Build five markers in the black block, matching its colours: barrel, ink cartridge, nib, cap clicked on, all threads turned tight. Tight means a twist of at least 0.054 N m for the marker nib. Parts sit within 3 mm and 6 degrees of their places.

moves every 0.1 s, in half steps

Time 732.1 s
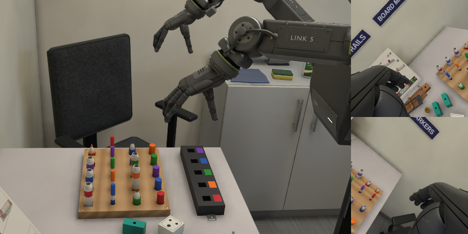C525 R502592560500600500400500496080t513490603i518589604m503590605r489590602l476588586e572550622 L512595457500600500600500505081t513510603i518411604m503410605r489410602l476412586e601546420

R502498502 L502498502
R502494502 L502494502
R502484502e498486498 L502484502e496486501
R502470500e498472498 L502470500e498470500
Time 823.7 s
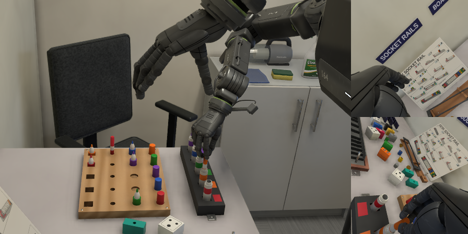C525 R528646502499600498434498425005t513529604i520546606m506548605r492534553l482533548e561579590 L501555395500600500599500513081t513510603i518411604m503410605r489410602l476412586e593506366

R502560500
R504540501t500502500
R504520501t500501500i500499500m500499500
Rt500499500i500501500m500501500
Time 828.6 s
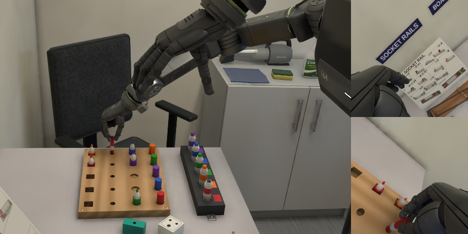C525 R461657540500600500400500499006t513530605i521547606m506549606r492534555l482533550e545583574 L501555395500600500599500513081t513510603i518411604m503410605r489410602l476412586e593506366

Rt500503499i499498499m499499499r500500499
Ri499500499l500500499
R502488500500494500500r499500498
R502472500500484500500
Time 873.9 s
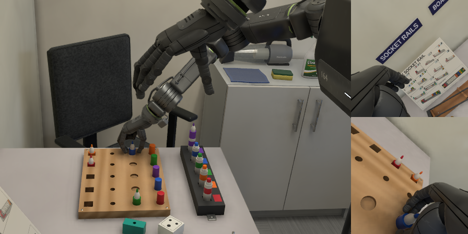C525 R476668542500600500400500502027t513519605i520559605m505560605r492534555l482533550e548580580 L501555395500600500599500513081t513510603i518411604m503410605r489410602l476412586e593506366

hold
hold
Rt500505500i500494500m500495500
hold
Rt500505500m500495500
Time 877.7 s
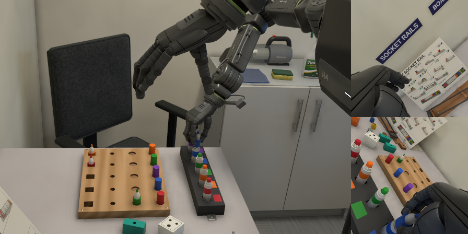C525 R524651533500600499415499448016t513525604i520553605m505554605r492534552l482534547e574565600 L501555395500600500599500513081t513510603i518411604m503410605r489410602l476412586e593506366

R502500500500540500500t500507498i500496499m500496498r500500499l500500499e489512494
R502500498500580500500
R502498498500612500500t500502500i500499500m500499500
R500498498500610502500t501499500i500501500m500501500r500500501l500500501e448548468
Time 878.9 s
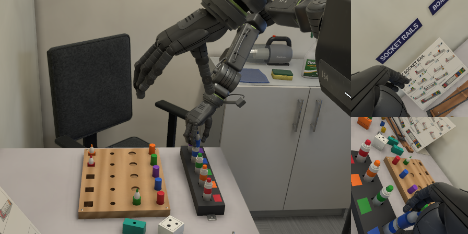C525 R525652533501600499424500434027t513520604i520559605m505559605r492534554l482533549e573564600 L501555395500600500599500513081t513510603i518411604m503410605r489410602l476412586e593506366

R498496500496430503500l500500501
R498496502498438502500e468478489
R496496503500440502500
R498498500500428502500
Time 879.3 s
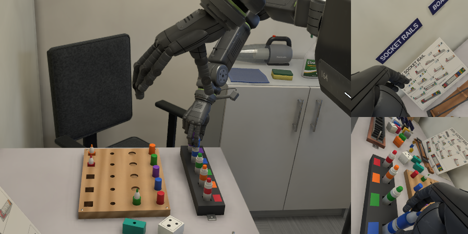C525 R524652534501600499451499413027t513520604i520559605m505560605r492534555l482533550e568559599 L501556395500600500599500513081t513510603i518411604m503410605r489410602l476412586e593506366

R500498498498408500500
R501496496496388501500
R501494496496374501500
R501496496496368501500
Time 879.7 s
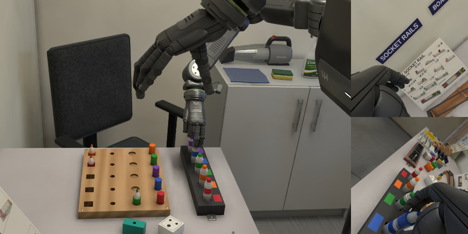C525 R524651534501600499514499401027t513520604i520559605m505560605r492534555l482533550e561562595 L501555395500600500599500513081t513510603i518411604m503410605r489410602l476412586e593506366

R501498496498366500500
R499498496500366500500e411510432
R500498498502366502500
R500498500502364502500e415494421
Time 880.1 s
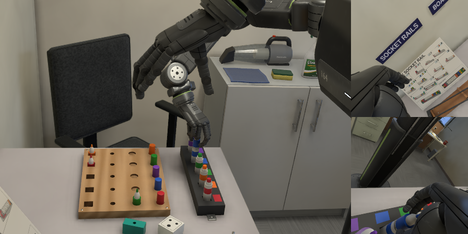C525 R524651533501600498573498432027t513520604i520559605m505560605r492534555l482533550e548565585 L501555395500600500599500513081t513510603i518411604m503410605r489410602l476412586e593506366

R500498500502364502500e421482418
R502498500502364502500e424470416
R502498500503366504500e430462413
R502498500503374504500t500504500i500495500m500496500e444462422
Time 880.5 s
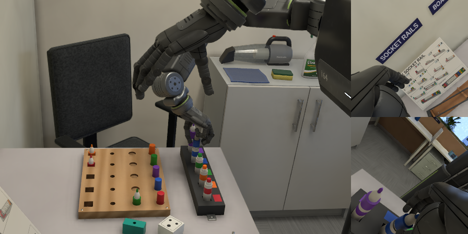C525 R524651533501600499599499515027t513520604i520559605m505560605r492534555l482533550e535561571 L501556395500600500599500513081t513510603i518411604m503410605r489410602l476412586e593506366

R500498500503392504500
R502500502502420502500i500495500m500496501e474480458
Rt500503501i500497500m500496501
R502500502500482500500t500503499i500498499m500499499
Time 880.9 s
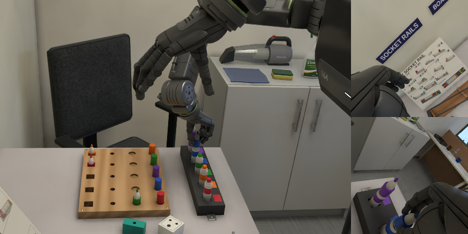C525 R524651533500600500578500562018t513523604i520554606m505555606r492534555l482533550e530557563 L501556395500600500599500513081t513510603i518411604m503410605r489410602l476412586e593506366

Rt500509498i499495499m500496498r500500498l500500498
Rl501500498
Rt501505499r500500497
Rt501506499i500495499l501500498
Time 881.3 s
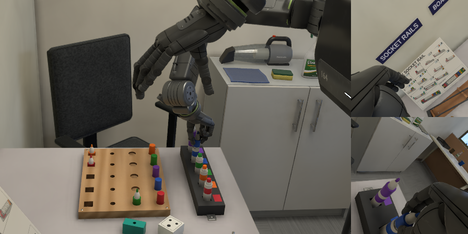C525 R524651533500600500577500564015t512526604i519553605m505553604r492534553l483533548e530556563 L501555395500600500599500513081t513510603i518411604m503410605r489410602l476412586e593506366

R502498500500504500500r500500498
R502498502500526500500t501507498i500495498m500497499r500500498l500500498
R502498502500556500500r500500498l500500498
R502500502500592502500e523514539
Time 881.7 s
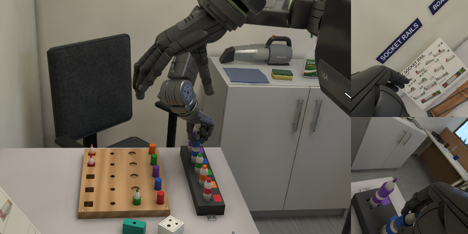C525 R524651533500600500585500553014t512526604i520552605m505553604r492534551l483533546e531557565 L501556395500600500599500513081t513510603i518411604m503410605r489410602l476412586e593506366

R502500502500618500500t501508498i499495499r499500498l500501498
R502500502500634500500m500497499r499500498e541512560
R502500502500638500500t502510498i499494499m500496499
R502500502500640500500t502511497i498493498m500495499r500501498l500501499
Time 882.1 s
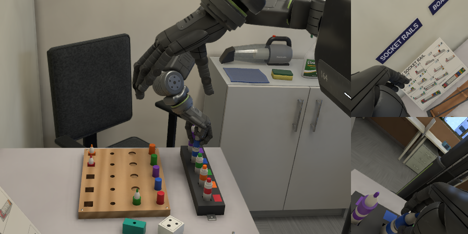C525 R524651533500600500599500483014t512526604i520552605m505553604r491534549l482534544e537559574 L501555395500600500599500513081t513510603i518411604m503410605r489410602l476412586e593506366

R502500502498640500500e586528587
R502498502498642500500t502508498i499495498m500497499
R502498502498642500500t502505499i499496499m500498500r500501499
R502500502498642500500t502504499i500497499m500499500r500501501l500500501
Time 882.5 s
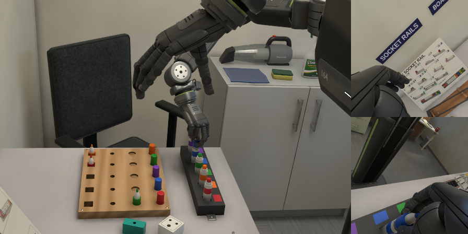C525 R524651533500600501554500416014t513526604i520552605m505552605r492535548l482535543e552562589 L501555395500600500599500513081t513510603i518411604m503410605r489410602l476412586e593506366

R502500500498638500500t502503499r500500502
R502500500498620500500t501502499i500497499m500500499r500500503l500499502
R502498500498600502500i499498500r500499503l501499503e556496529
R502498500500584502500t501504500
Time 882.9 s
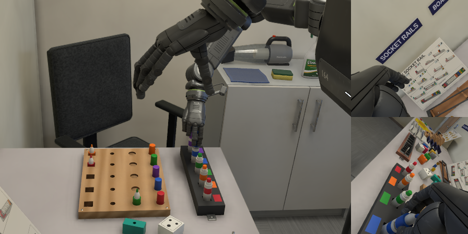C525 R524652533501600501490501401015t513524604i520552605m505553605r492535550l482534545e565561597 L501555395500600500599500513081t513510603i518411604m503410605r489410602l476412586e593506366

R504498497498576502500t502509498i499496499m500497499e539508516
R503498495498574500500t502512497i499493498m500495499r500501498l500500499
R505498495498574500500t502510497r500500498l500500498
R502498498498574502500t501507498i499495498m500497499r500500498e536530508
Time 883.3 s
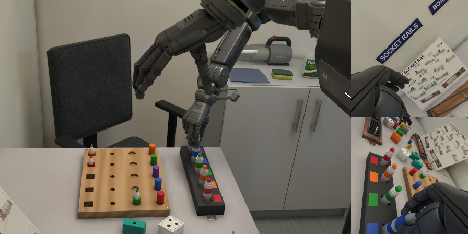C525 R524652533501600501447501415014t513526604i520552606m505552605r492535551l482534546e571562600 L501555395500600500599500513081t513510603i518411604m503410605r489410602l476412586e593506366

R500498500498582502500t501504499i499496499m500499500r500501498l500501499
R498498500500604502500t501503499i499497499r500501500
R498498500501618504500t501502500i500498500
R498496498499616504500t500501500i500499500m500499500r500499501l500499500
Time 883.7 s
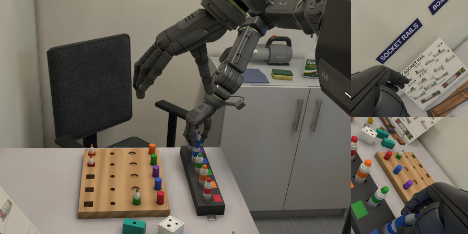C525 R524652533502600501408502460015t513525604i520552606m505553605r492536549l482535544e574568600 L501555395500600500599500513081t513510603i518411604m503410605r489410602l476412586e593506366

R498496498499586504500t501500500i500501500m500501500
R500498500500526502500t500499500i500502500
R500500500502466502500t500498500i500502500m500502500
R502500502502416500500t500498500i500503500m500503500
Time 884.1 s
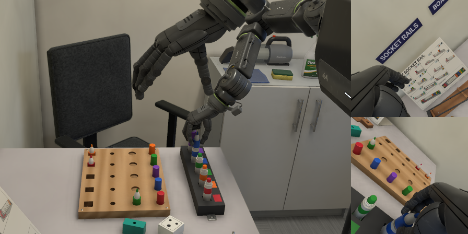C525 R524652533500600500400500491018t513523605i520554606m505554605r492535550l482533545e573572598 L500556395500600500599500513081t513510603i518411604m503410605r489410602l476412586e593506366

R504500501500394500500t500496500i500506500m500505500r500500501l500500501
R504498501498394500500r500499502l500500503
R502498500498406500500m500503500r500498503e492470503
R498496500498416502500
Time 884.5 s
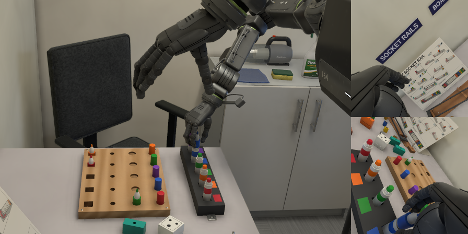C525 R525652533501600501426502433027t513520605i521560606m505559605r492533552l482533547e575566600 L501555395500600500599500513081t513510603i518411604m503410605r489410602l476412586e593506366

R496496501498422502500r500500502l500500501
R498496500498424502500l500500501
R498496500498424500500r500501503l501499503
R502498498500414500500
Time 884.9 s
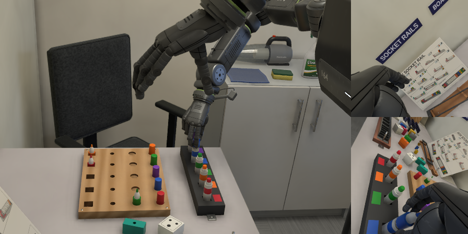C525 R524652534500600501463501407028t513519605i521560606m505559605r492533554l482533549e570563599 L501555395500600500599500513081t513510603i518411604m503410605r489410602l476412586e593506366

R501498496498396500500r500500501l500500501
R501496496498380500500e433516465
R501496496498370498500
R502496498498366498500
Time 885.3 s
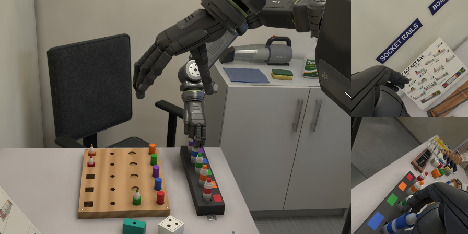C525 R524652533499600501527501404028t513519605i521560606m505559605r492533555l482533550e561566594 L501555395500600500599500513081t513510603i518411604m503410605r489410602l476412586e593506366

R502498498500366498500e414516438
R502498500500368500500
R502498500502368500500e410490424
R502498500502368500500e409464418
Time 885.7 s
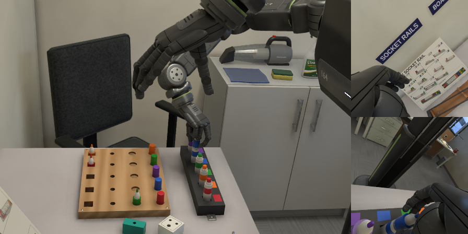C525 R524652533500600499587499450028t513519605i521560606m505559605r492533555l482533550e548568584 L501555395500600500599500513081t513510603i518411604m503410605r489410602l476412586e593506366

R500498502502366502500e407452409
R500498502502366502500e422450412
R500498502502366502500e432454410
R503498504502378502500t500506500i499493500m500495500e448460424
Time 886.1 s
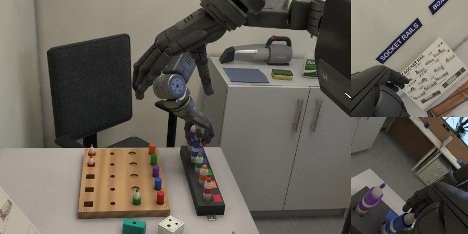C525 R524652532500600499599500517028t513519605i521560606m505559605r492533555l482533550e534560569 L501556395500600500599500513081t513510603i518411604m503410605r489410602l476412586e593506366

R503498504502396502500
R503498504502426500500m500495500
R502500502502460500500t500503499i500497499m500499500l501500500
Rt501508498i500495498m500497499r500501499l501500499
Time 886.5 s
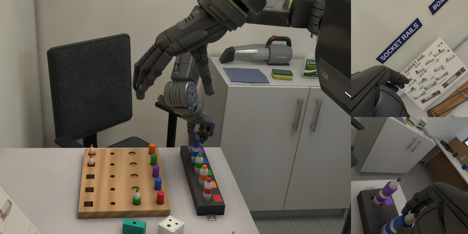C525 R524651533500600500573500569017t513524605i520554606m505554605r492533555l482533550e530556562 L501555395500600500599500513081t513510603i518411604m503410605r489410602l476412586e593505366

Rt501510497i499494498m500496498r500500497l501500498
Rt501508498i499495499m500497499
Rl500500498
Rt500507498r500500498l500500498
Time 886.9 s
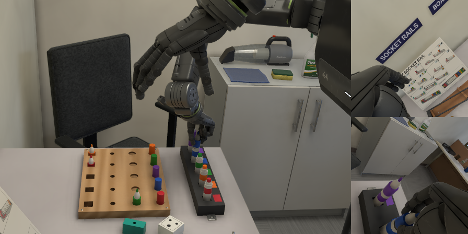C525 R524652533500600500572500570015t513526604i520553606m505553605r492533552l482533547e530556562 L501556395500600500599500513081t513510603i518411604m503410605r489410602l476412586e593505366

R502498500500504500500r500500498
R500498502500524500500r500500498l500500498
R502500502500550500500e509508517
R502500502500586502500t501506499r500501498l500501498
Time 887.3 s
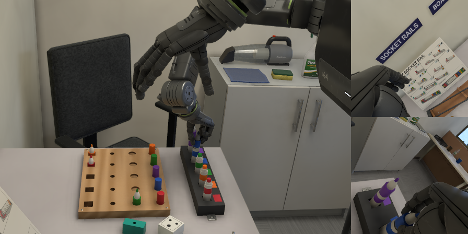C525 R524652533500600500583500556014t512526604i520553606m505554605r492533550l482533545e530557563 L501556395500600500599500513081t513510603i518411604m503410605r489410602l476412586e593506366

R502500500500612502500e526512544
R502500502500628500500
R502500502498634500500e546510565
R502500502498636500500t501506498i500496499m500498499r499501499
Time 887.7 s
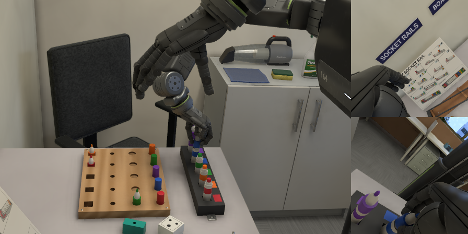C525 R524652533500600500599500486015t512526604i520553606m505553605r492534549l482534544e536559572 L501555395500600500599500513081t513510603i518411604m503410605r489410602l476412586e593506366

R502500502498636500500t501504499i500497499m500499500r499501500e575526582
R502500502498636500500t501503499l500500501
R502498502498636500500r500500502l500500502
R502500502500638500500t502505499m500498499
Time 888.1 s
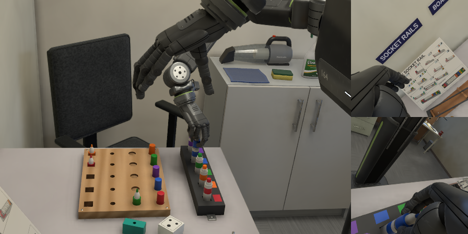C525 R524652533500600500558500419015t512525604i520552605m505553605r492535550l482534545e549562586 L501555395500600500599500513081t513510603i518411604m503410605r489410602l476412586e593505366

R502500502500636500500t502507498i499497499r500500501
R502500500498632500500t502508498i499496499m500498499r500501499l500500499
R502500500498628502500t502510498i499495499m500497499r500501498e579500543
R504500499498612502500t502511497i499494498m500496498l500501498
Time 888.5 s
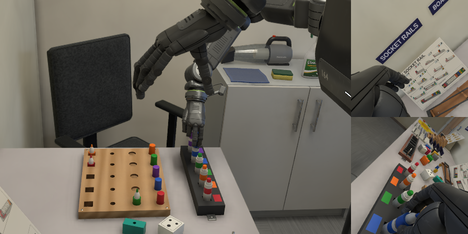C525 R524652533501600501493502400014t513526604i520553605m505553605r492535549l482534545e563561596 L501555395500600500599500513081t513510603i518411604m503410605r489410602l476412586e593506366

R504498497498594502500i499493498r500501498
R503498495496578503500t501508498i499494498m500497499e537510514
R503498493496574503500t501507498l500500499
R504498497498580500500e540534509
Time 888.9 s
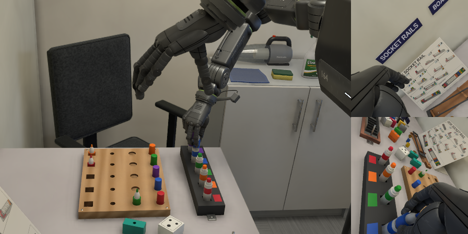C525 R524652533501600501440501420014t513526604i520552605m505553604r492536547l481535543e571562599 L501556395500600500599500513081t513510603i518411604m503410605r489410602l476412586e593506366

R502498498498588502500i499495499
R500498500500600502500
R498498498499614504500t502508498
R498498498499622504500t501505499i499497499m500498500
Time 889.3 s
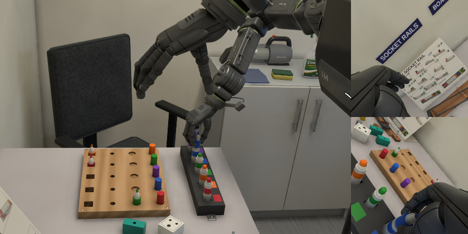C525 R524652533501600500406501467014t513526604i520552606m505553604r492536547l481535543e574568600 L501555395500600500599500513081t513510603i518411604m503410605r489410602l476412586e593506367

R498496498499610504500t500501500i500499500m500499500
R500496500500580502500t500499500i500501500m500501500
R502498500502524502500t500499500i500501500m500502500
R504500499502466500500t500498500i500502500
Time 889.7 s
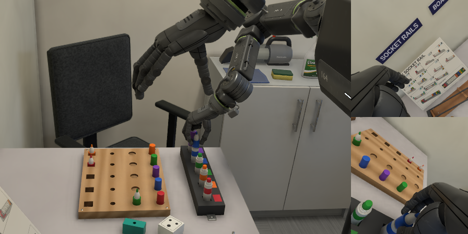C525 R523652533500600500400500505018t512524605i520554606m505555605r492536547l481535543e570575596 L500556395500600500599500513081t513510603i518411604m503410605r489410602l476412586e593506367

R504500499502416500500t500498500i500503500m500503500
R504500501500390500500t500496500i500506500m500504500r500500501l500500501
R504500501500388500500t500496500r500497503l500500503
R502498502498396500500i500503500r500499503l500499503
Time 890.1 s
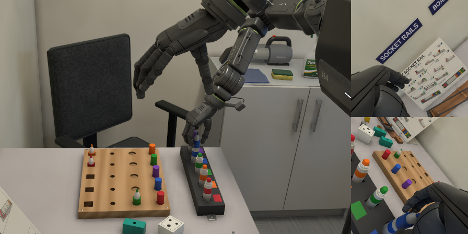C525 R524652533501600501411501454025t512521605i520559606m506558605r492536548l481535544e574568600 L501555395500600500599500513081t513510603i518411604m503410605r489410602l476412586e593506366

R502498500498406500500r500499506l501498504e488468502
R498496500498414500500r500499504l501499503
R498496498498420502500r500499504
R498496500498424502500r500500502l500500501
